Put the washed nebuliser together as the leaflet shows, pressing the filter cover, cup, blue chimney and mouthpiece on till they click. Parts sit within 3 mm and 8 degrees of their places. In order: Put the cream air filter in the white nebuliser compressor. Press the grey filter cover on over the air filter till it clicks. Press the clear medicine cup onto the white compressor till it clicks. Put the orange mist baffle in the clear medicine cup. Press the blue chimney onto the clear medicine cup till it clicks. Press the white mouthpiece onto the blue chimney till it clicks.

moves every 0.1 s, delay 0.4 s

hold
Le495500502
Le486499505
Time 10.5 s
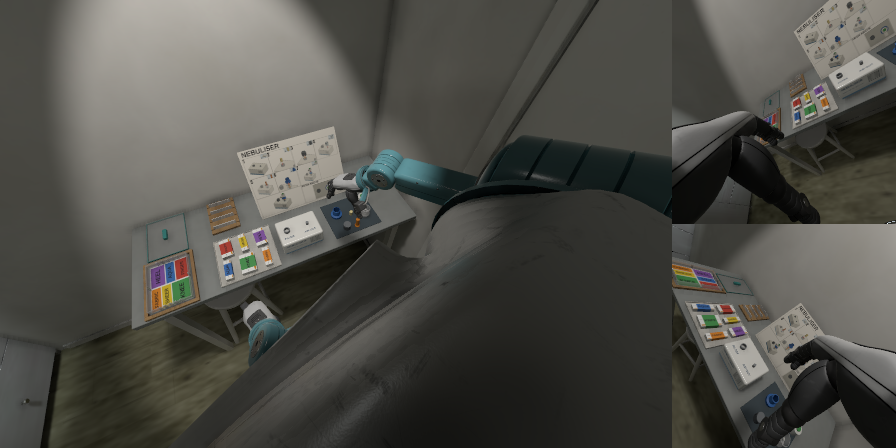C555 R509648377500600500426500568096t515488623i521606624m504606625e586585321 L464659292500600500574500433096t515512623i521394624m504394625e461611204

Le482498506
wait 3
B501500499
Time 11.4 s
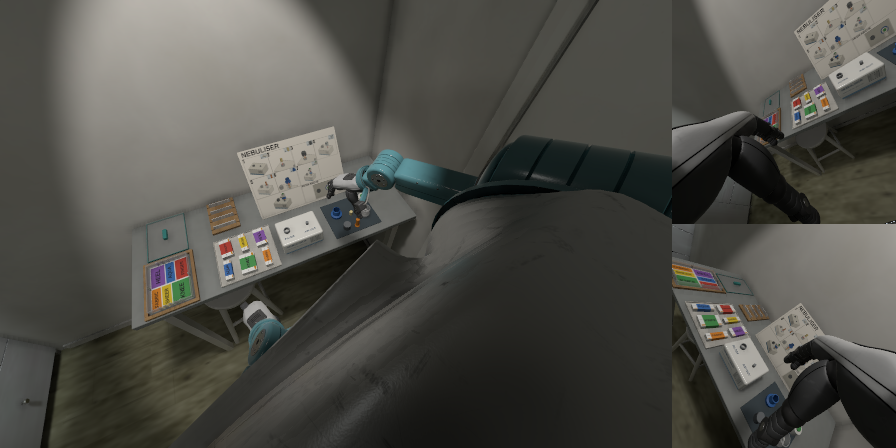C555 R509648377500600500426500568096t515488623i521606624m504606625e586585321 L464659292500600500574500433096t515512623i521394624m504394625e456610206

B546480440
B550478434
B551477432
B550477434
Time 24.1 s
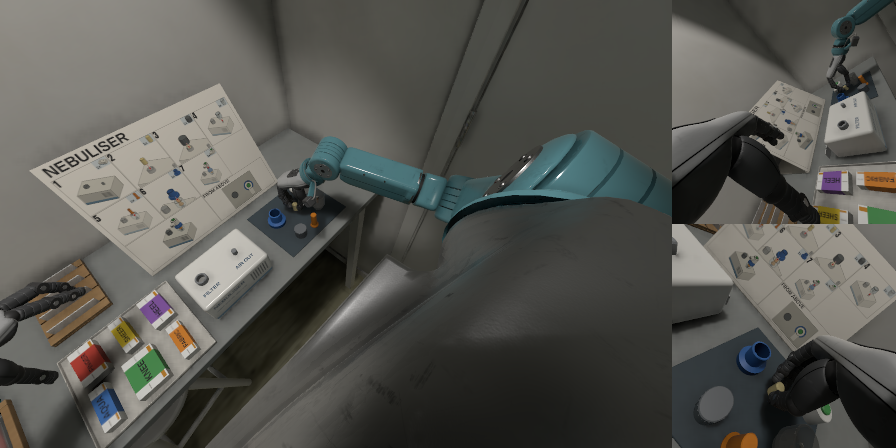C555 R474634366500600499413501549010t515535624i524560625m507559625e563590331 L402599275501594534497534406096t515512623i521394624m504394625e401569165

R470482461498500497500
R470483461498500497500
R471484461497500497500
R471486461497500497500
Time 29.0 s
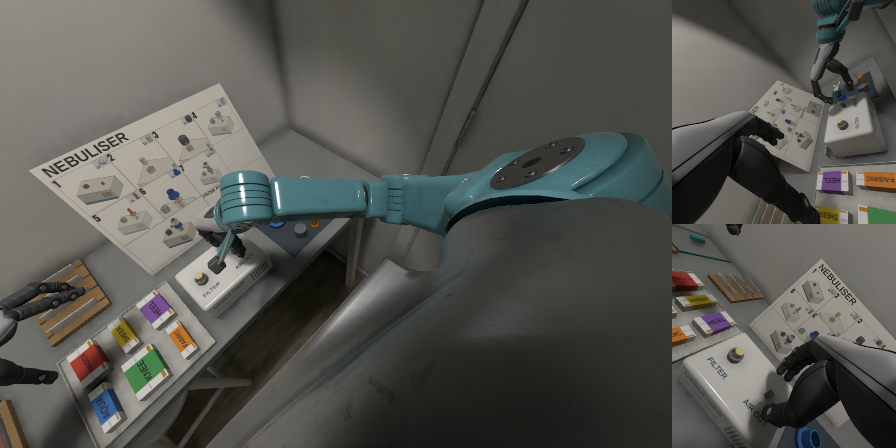C555 R452617325498600500413499550045t515517625i523577626m507577625e541590334 L403599275501594534497534406096t515512623i521394624m504394625e402569165

R534513530
R531512528500500499500
R527511524
R521509518
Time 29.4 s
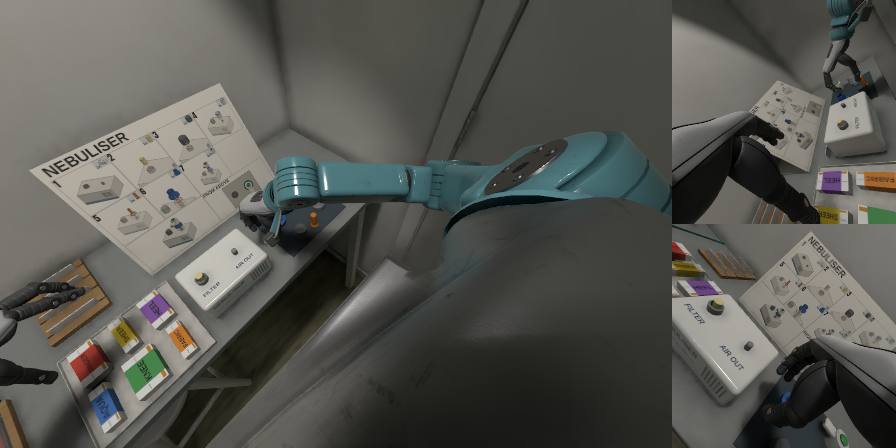C555 R467623339499600500413499550046t515517625i523577626m507577625e561584338 L403599275501594534497534406096t515512623i521394624m504394625e402569165

R511505510
hold
R500500500
hold
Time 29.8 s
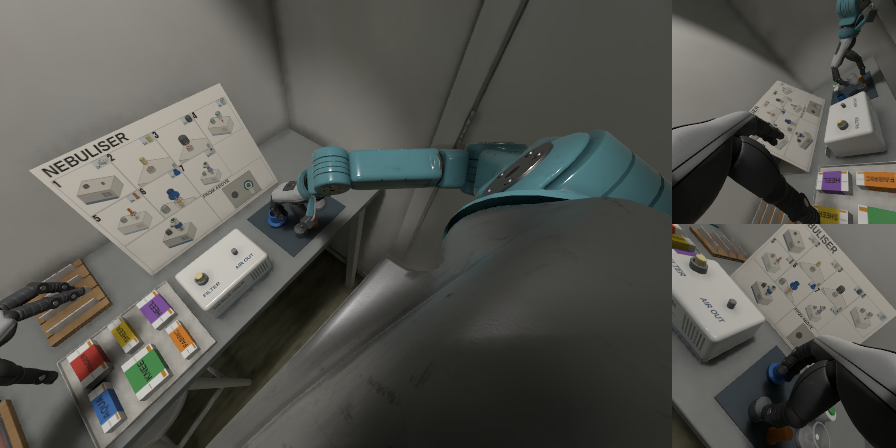C555 R479628349500600500413500550046t515517625i523577626m507577625e573576339 L402599275501594534497534406096t515512623i521394624m504394625e402569165

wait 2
R500511499
R500521499
R500525500e498507496
R500524500
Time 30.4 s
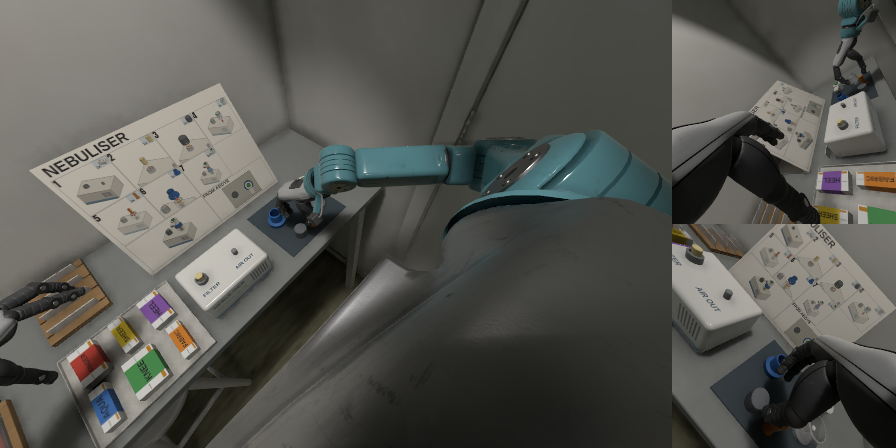C555 R480628350500600500413500550046t515517625i523577626m507577625e574575339 L402599275501594534497534406096t515512623i521394624m504394625e402569165

R500520500
R500515500
R500508500
hold
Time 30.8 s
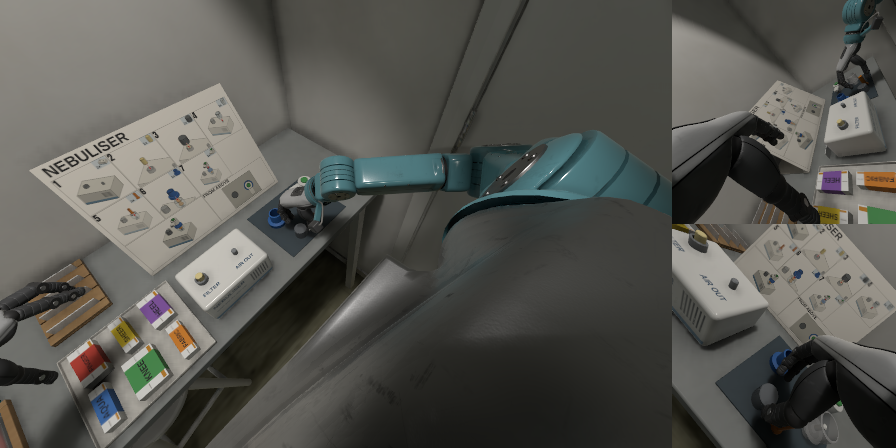C555 R480636350500600500413500550046t515517625i523577626m507577625e573578337 L402599275501594534497534406096t515512623i521394624m504394625e402569165

hold
hold
Rt500508500i500494500m500494500
Ri500489500m500489500
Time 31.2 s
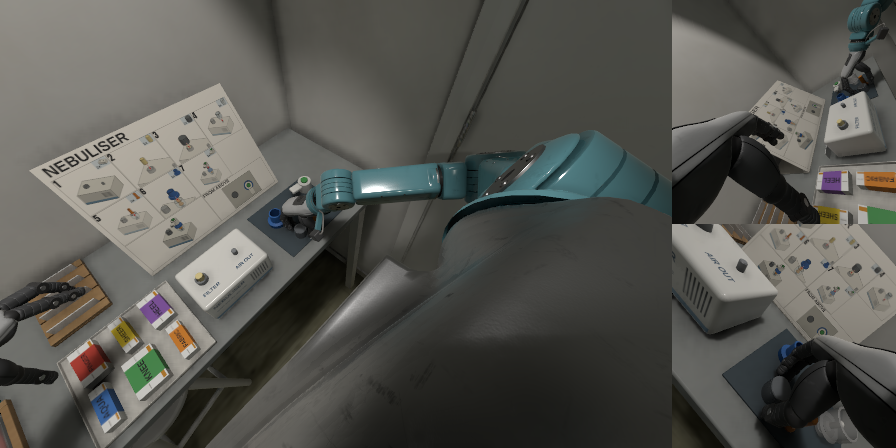C555 R480642350500600500413500550046t515517625i523577626m507577625e573580336 L403599275501594534497534406096t515512623i521394624m504394625e402569165

Ri500494500m500493500
Rt500506500i500494500m500494500
Rt500504499i500498499m500499499
Rt500506498i500497499m500498499
Rm500498499
